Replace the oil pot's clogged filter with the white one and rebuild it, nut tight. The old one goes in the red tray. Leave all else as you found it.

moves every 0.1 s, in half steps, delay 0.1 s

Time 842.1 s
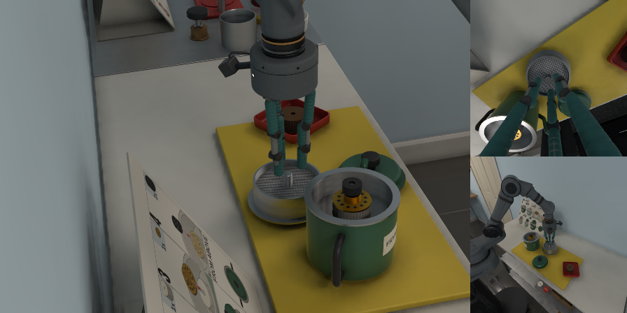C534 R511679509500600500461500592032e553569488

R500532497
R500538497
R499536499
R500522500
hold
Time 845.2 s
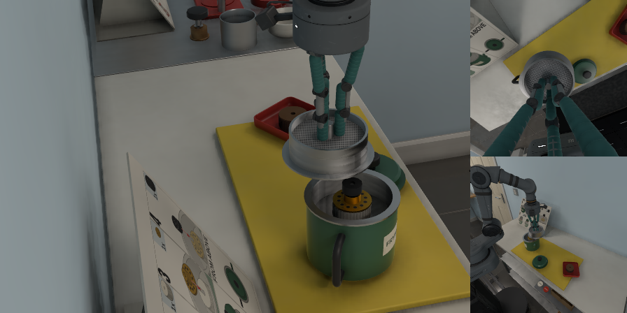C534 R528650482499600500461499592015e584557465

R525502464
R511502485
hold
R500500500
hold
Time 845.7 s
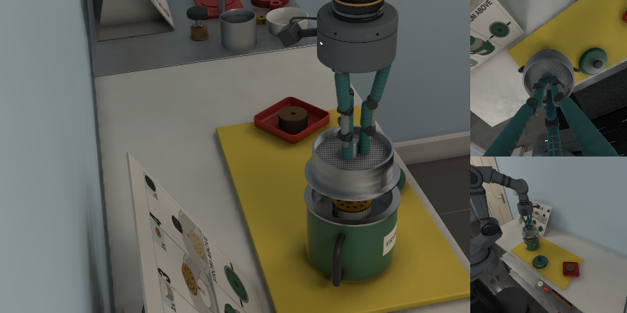C534 R533651475500600500461500592015e587556462

hold
hold
R500510500
R500520500
R500530500
R500534500
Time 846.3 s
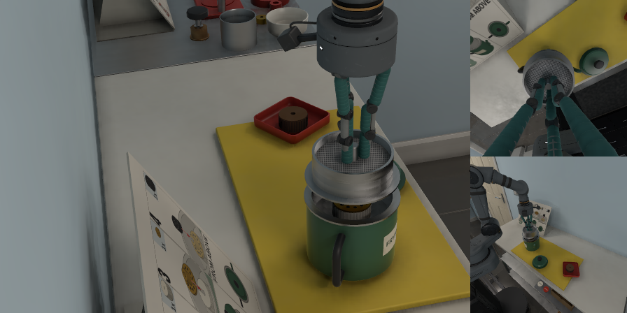C534 R533654475500600500461500592015e585557462

R500530500
R500520500
R501514499
R501512499
R500508500
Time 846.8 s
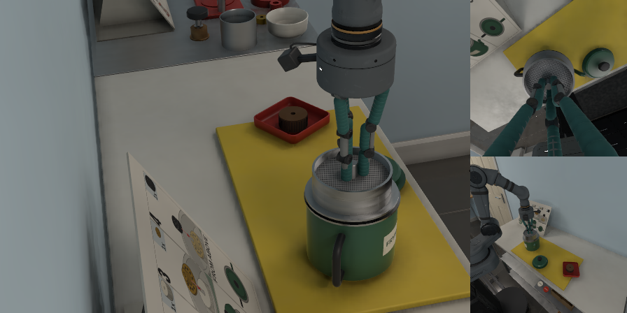C534 R533660475500600500461500592015e583557463

hold
hold
R500504500500500500517
hold
hold
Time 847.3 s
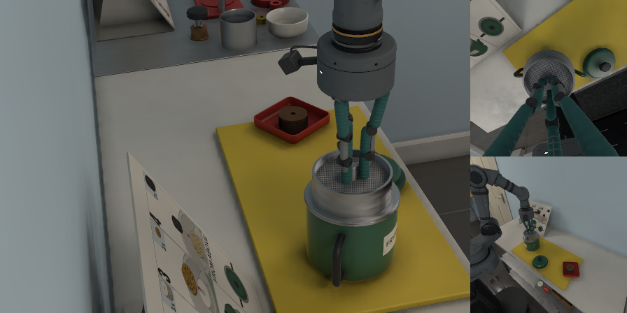C534 R533661475500600500461500592019e582557463

hold
hold
hold
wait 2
R500486500
R500470500
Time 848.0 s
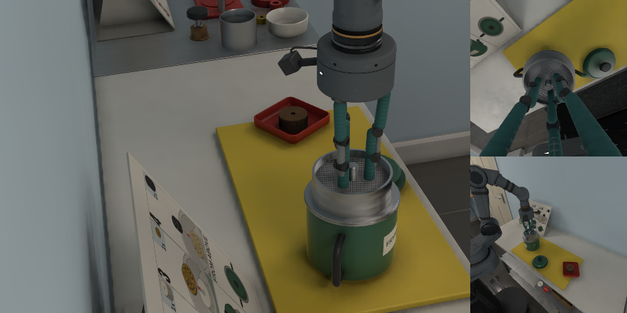C534 R533661475500600500461500592032e583557463

R501454501
R503444508500500500516
R508450529
R513464553
R521486577
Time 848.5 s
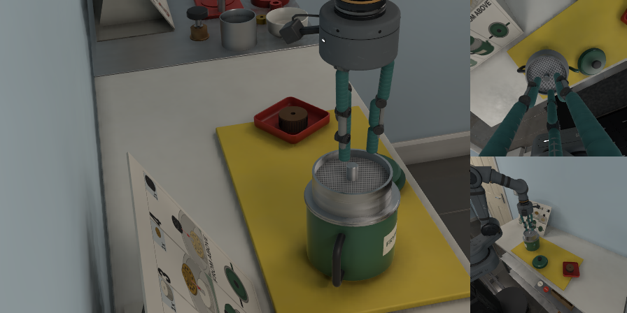C534 R535649479499600500461500592041e589556464

R526504592500500497500
R529520595
R526532592
R526546584
R524558580
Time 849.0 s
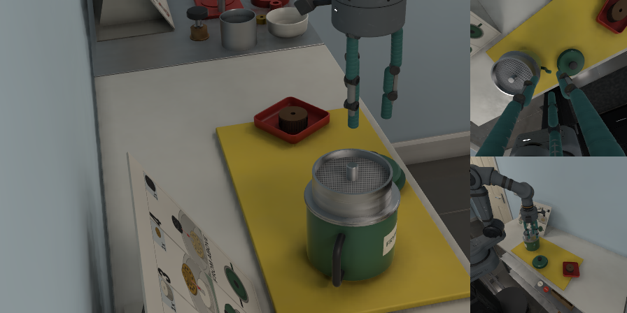C534 R540651501500600499461500592048e587556472

R521568571
R518576560
R513582545
R510582531
R505564518
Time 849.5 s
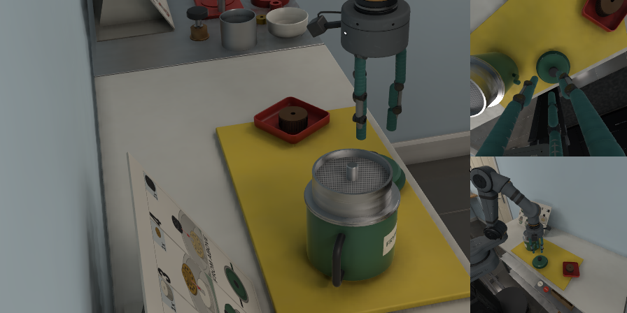C534 R546673519501600499461501592048e574559491

R503540508
R501518501
R500506500
hold
hold
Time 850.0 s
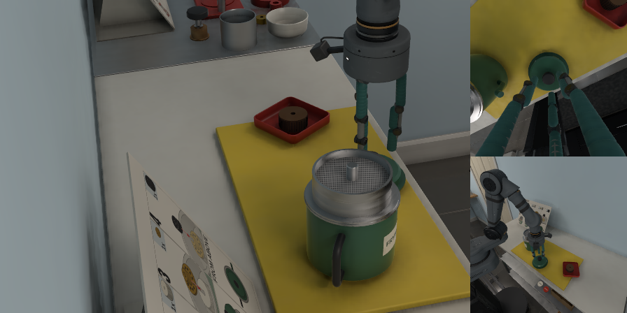C534 R547680521500600500461500592048e572561494

R499514499
R499528499
R499536499
R499532499
R500518500
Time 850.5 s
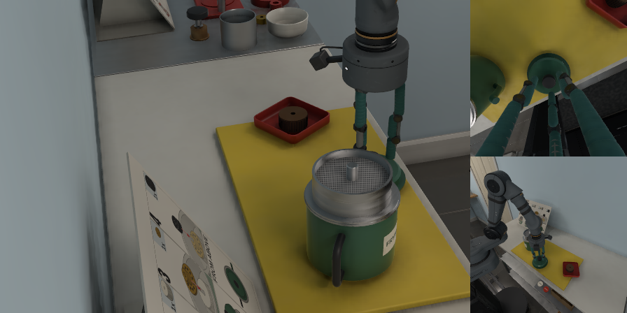C534 R546685521500600500461500592048e569563497

hold
R500500500
R500500500500500500472
hold
hold
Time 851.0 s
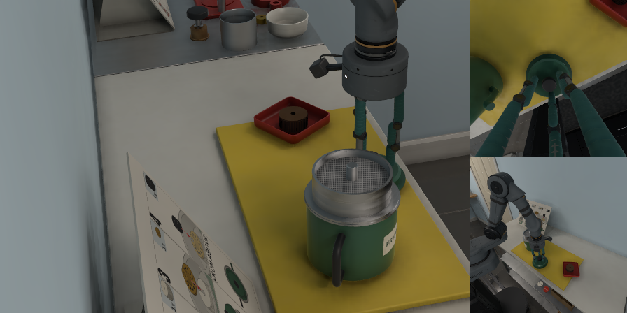C534 R546688521500600500461500592048e567564499

hold
hold
hold
hold
hold
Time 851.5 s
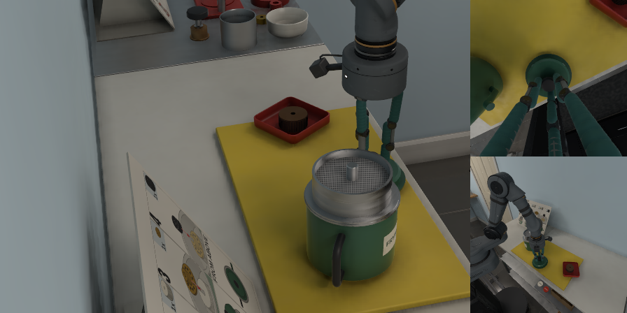C534 R546688521500600500461500592031e567564499

hold
hold
R500486500
R500466500
R500438500
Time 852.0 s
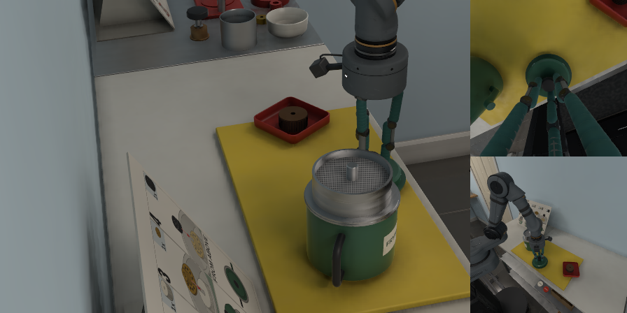C534 R546686521500600500461500592030e569562496

R500414500
R500400500500500500500
R500398500
R497402492
R492410479
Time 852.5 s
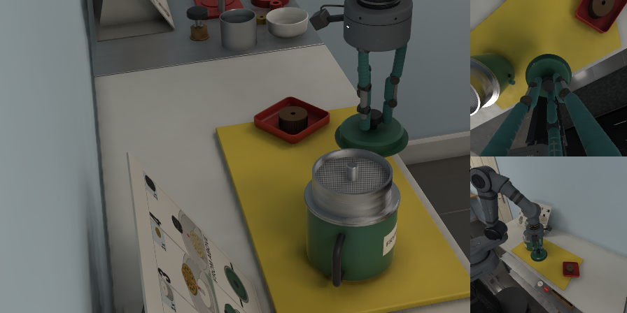C534 R546664521499600501461499592030e580557485

R485424454
R479436429
R472452412
R471468405
R471482402
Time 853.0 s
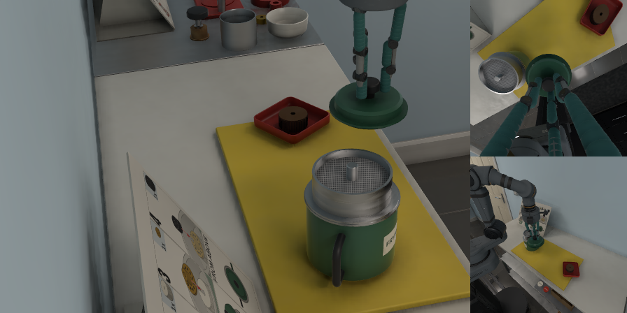C534 R541644504500600501461499592030e589556471

R471490399
R471498402
R474502410
R480504433499500501500
R487504458
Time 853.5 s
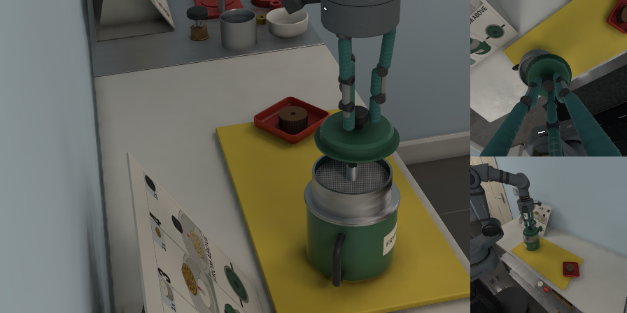C534 R535643481501600501461500592030e589556464

R494502480
hold
hold
hold
R501512499
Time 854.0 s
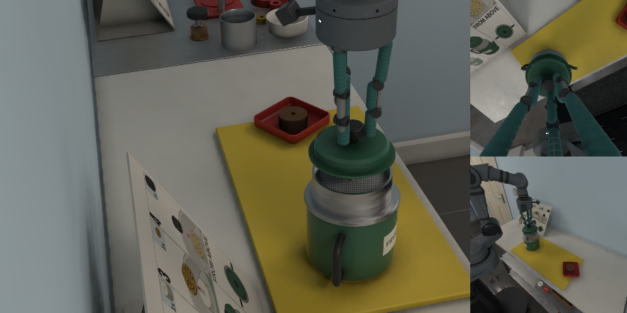C534 R533643475500600500461500592030e589556462

R503524500
R500528500
R500524500
R500520500
R501516501
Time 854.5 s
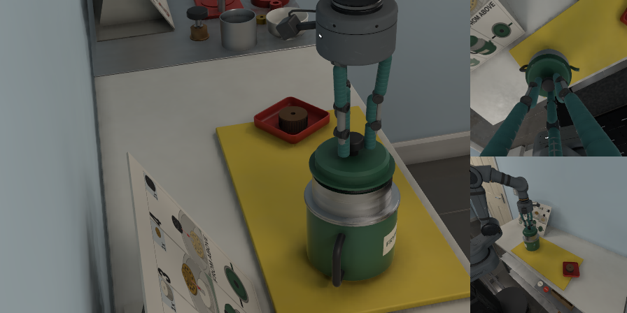C534 R533649475500600500461500592030e587556462

R501508501
hold
hold
R500504500500500500517
hold
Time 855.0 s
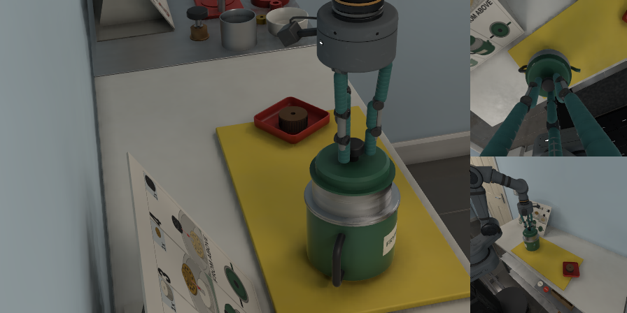C534 R533651475500600500461500592032e587556462

hold
hold
hold
hold
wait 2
R500488500500500500540
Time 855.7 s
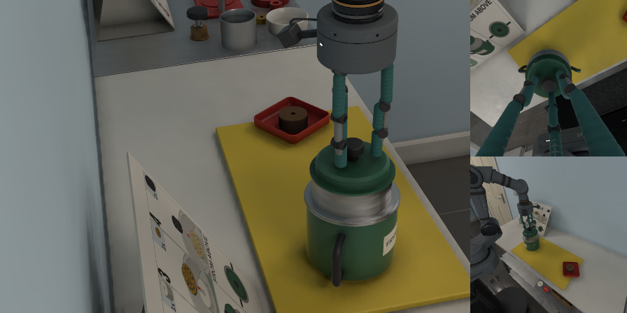C534 R533651475500600500461500592048e587556462

R500474500500500500540
R500458500500500500540
R501448501500500500540
R500444500500500500540
R500444500499500499540
